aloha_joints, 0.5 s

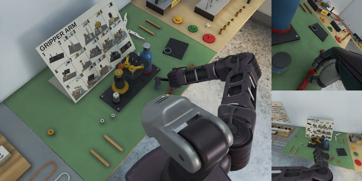R joints 68 56 -113 90 30 -60 119, 480 -356 24, 0 0 -100, 65 -76 0, 22, tips 13 22 105, 20 56 105, 5 56 105, -8 34 55, -18 33 50. Torso joints 711. Base. Camera -8 121 1022, 46 -26 -85, -49 -87 0
[1.186, 0.969, -1.975, 1.574, 0.523, -1.055, 2.076, 0.27, 0.013, 0.022, 0.105, 0.020, 0.056, 0.105, 0.005, 0.056, 0.105, -0.008, 0.034, 0.055, -0.018, 0.033, 0.050, 0.711, 0.000, 0.000, 0.000]

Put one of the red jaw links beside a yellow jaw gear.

[1.183, 0.967, -1.974, 1.572, 0.519, -1.054, 2.079, 0.12, 0.013, 0.028, 0.105, 0.020, 0.049, 0.106, 0.005, 0.051, 0.105, -0.008, 0.034, 0.055, -0.018, 0.032, 0.049, 0.711, 0.000, 0.000, 0.000]
